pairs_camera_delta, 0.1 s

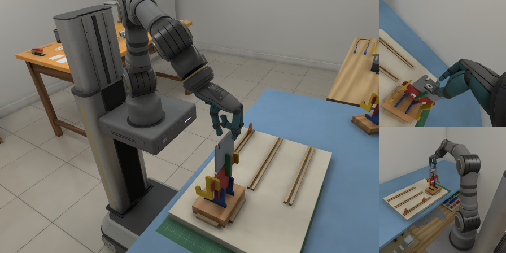R 79 14 570, 10 83 54, 81 25 -53, 13, tips 13 21 105, 13 55 106, 6 37 58. Base. Camera 586, -5 -82 -56

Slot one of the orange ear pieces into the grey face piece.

position x=+6 y=-32 z=+28 rotation rx=+0.5 ry=-0.5 rz=-0.2 grip=+4 thumb thumb_x=+0 thumb_y=-2 thumb_z=-1 index index_x=-1 index_y=+5 index_z=+0 middle middle_x=+0 middle_y=+0 middle_z=+2 | base forward=+0 left=+0 turn_left=+0.0
